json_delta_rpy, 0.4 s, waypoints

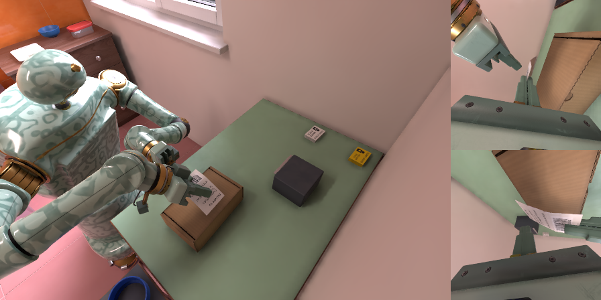R 682 -132 168, 62 33 -71, -72 60 -34, 0. L 614 -94 151, 90 -40 -16, -15 6 -99, 0. Base. Camera 841 -411 686, -21 62 -75, 96 26 -6

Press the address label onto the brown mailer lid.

{"right": {"position": {"x": 8.7, "y": 4.3, "z": -29.0}, "grip": 0.01}, "left": {"position": {"x": -3.0, "y": 3.5, "z": -33.3}, "rotation": {"roll": 0.0, "pitch": 0.0, "yaw": -0.8}}, "base": {"forward": 0.0, "left": -0.1, "turn_left": 0.0}}
